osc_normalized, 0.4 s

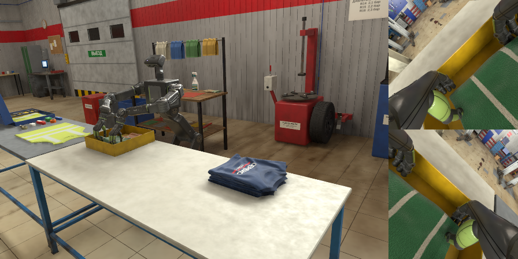R 596 -90 65, -15 -2 -99, 98 11 -15, 24, tips 16 26 124, 21 65 125, 4 65 125, -12 60 121, -28 62 109. L 593 109 63, -16 2 -99, -98 9 16, 50, tips 15 -14 124, 21 -79 126, 4 -79 125, -12 -79 122, -28 -82 109. Base. Camera 1659 1900 729, -70 -66 -29, -67 74 -6

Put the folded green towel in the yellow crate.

[-0.014, -0.005, 0.133, -0.001, -0.024, 0.001, 0.52, -0.007, -0.001, 0.000, 0.000, 0.000, 0.000, 0.000, 0.000, 0.000, 0.000, 0.000, 0.000, 0.000, 0.000, 0.000, -0.016, 0.000, 0.133, -0.001, -0.025, 0.000, -0.05, 0.000, 0.000, 0.000, 0.000, 0.000, 0.000, 0.000, 0.000, 0.000, 0.000, 0.000, 0.000, 0.000, 0.000, 0.000, 0.000, 0.000, 0.000]
